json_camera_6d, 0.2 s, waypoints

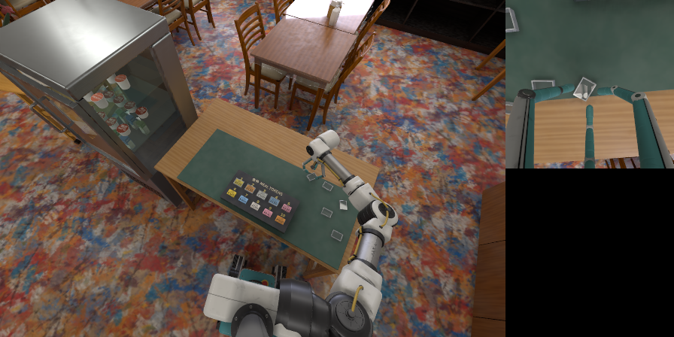R 330 18 1213, 0 48 88, -42 -80 44, 48, tips 0 -42 199, 21 12 199, -21 12 199. Base. Camera 1127, 0 -48 -88
{"arm": {"position": [0.330, 0.018, 1.213], "rotation": [-0.909, 0.366, -0.199, -0.416, -0.796, 0.439], "gripper": 0.048, "thumb": [0.000, -0.042, 0.199], "index": [0.021, 0.012, 0.199], "middle": [-0.021, 0.012, 0.199]}, "base": [0.000, 0.000, 0.000]}

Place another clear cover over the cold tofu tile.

{"arm": {"position": [0.330, 0.019, 1.218], "rotation": [-0.909, 0.367, -0.196, -0.416, -0.798, 0.436], "gripper": 0.048, "thumb": [0.000, -0.042, 0.199], "index": [0.022, 0.012, 0.199], "middle": [-0.021, 0.012, 0.199]}, "base": [0.000, 0.000, 0.000]}
